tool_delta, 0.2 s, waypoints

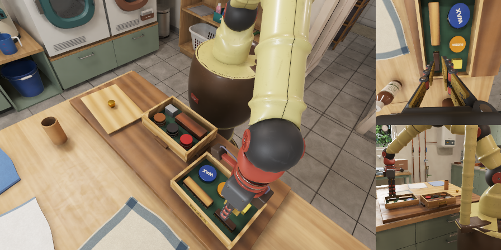R 142 523 183, 0 100 0, 72 0 69, 18. Camera 1505, 6 76 65, 100 -8 0

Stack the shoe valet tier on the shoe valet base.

R524531483500500500500
